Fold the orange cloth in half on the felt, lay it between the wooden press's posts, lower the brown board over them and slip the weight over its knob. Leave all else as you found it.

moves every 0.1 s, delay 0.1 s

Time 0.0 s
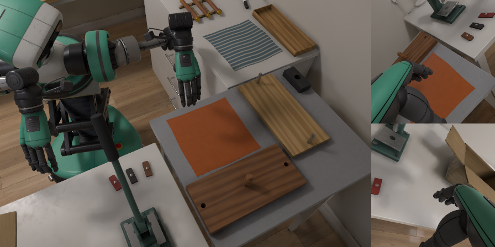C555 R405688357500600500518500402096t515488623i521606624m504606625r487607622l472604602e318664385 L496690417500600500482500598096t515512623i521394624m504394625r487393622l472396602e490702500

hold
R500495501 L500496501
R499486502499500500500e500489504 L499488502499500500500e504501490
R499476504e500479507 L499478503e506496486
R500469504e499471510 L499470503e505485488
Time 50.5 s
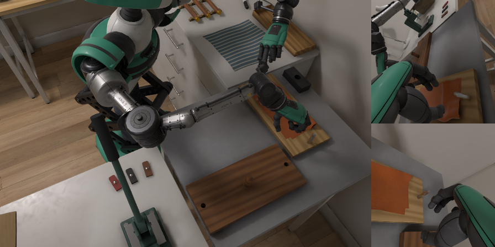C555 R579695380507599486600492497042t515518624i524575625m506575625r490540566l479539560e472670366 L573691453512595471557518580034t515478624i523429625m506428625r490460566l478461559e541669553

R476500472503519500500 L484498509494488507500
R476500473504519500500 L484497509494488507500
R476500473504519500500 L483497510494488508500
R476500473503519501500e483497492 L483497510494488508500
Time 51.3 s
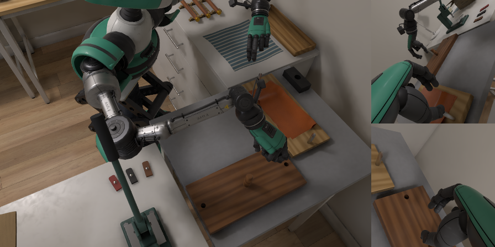C555 R559695358502600494584495446042t515518624i524575625m506575625r490540566l479539560e457670357 L560690460504591458521540589034t515478624i523429625m506428625r490460566l478461559e529673574

R477500474503518500500 L484497509495489507500
R479500476503516501500 L485498508495490507500
R484499481502512501500 L489498506496492505500
R488500486501509501500 L492499505497494504500
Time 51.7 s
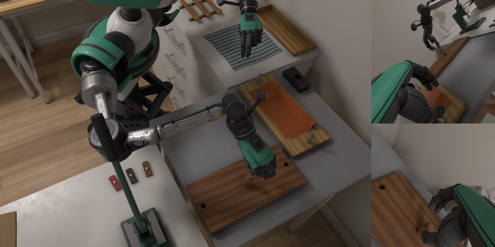C555 R550695348501600499568498427042t515518624i524575625m506575625r490540566l479539560e451670355 L553689463503588452502548588034t515478624i523429625m506428625r490460566l478461559e520674582

R494500494500505500500
hold
R500499500 L500500500500500500500
hold
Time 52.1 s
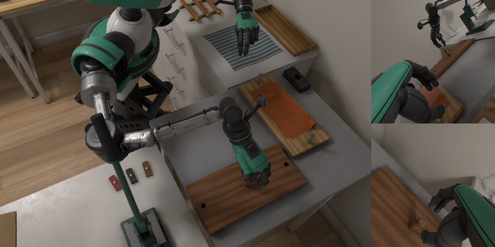C555 R547695344501600500562499421042t515518624i524575625m506575625r490540566l479539560e449670354 L551688465503586450496550586034t515478624i523429625m506428625r490460566l478461559e517674585

hold
hold
R500508501501500501500
R500516502
R500523502
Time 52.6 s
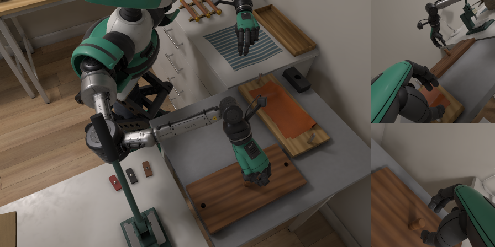C555 R547696344500600500562500421042t515518624i524575625m506575625r490540566l479539560e449670354 L551689465503586450496550586034t515478624i523429625m506428625r490460566l478461559e517674585

R500522501
R500520501
R500517501
R500511501
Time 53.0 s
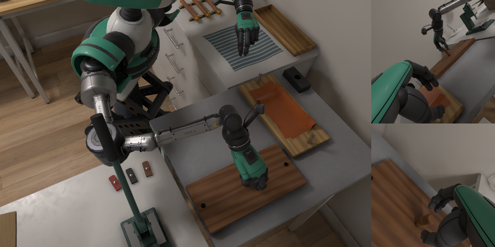C555 R547705345499600500562501421042t515518624i524575625m506575625r490540566l479539560e448673354 L551689465503586450496550586034t515478624i523429625m506428625r490460566l478461559e517674585

hold
hold
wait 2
Rt501509500i497493500m498493500
Rt501515500i499494501m497494502
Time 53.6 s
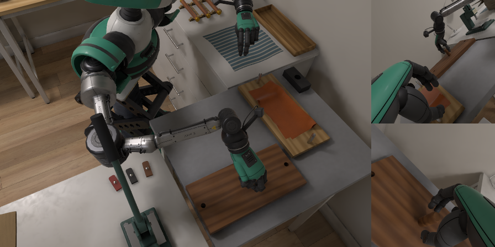C555 R547708345500600500562501421042t515518624i524575625m506575625r490540566l479539560e448674354 L551689465503586450496550586034t515478624i523429625m506428625r490460566l478461559e517674585

Rt503522497i499487497m498488496
Rt503523495i500487497m500488496
Rt504524492i499488496m501488495
Rt503526490i499488495m501489494
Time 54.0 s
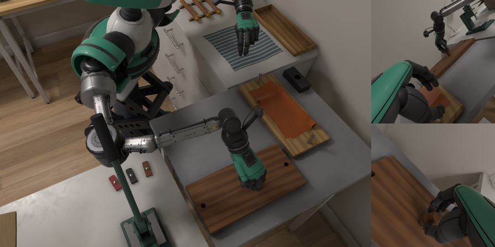C555 R547708345499600501562501421015t517534624i522564624m504564623r490540566l479539560e448674354 L551689465503586450496550586034t515478624i523429625m506428625r490460566l478461559e517674585

Rt502526490i499488496m500489495
Rt502526489m500489494
hold
Rm501490495
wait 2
R501490499
R500480499500498500500e499491500
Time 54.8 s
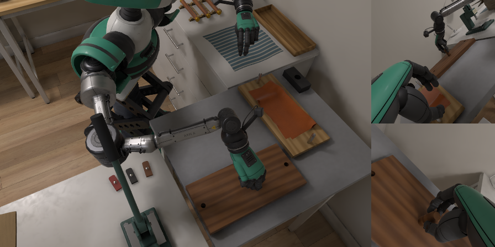C555 R547708345499600501562501421013t517535624i522564624m503562622r490540566l479539560e448674354 L551688465503586450496550586034t515478624i523429625m506428625r490460566l478461559e517674585

R498468500500494499500
R494459502500490499500
R492456503500486499500
R490461503499483500500
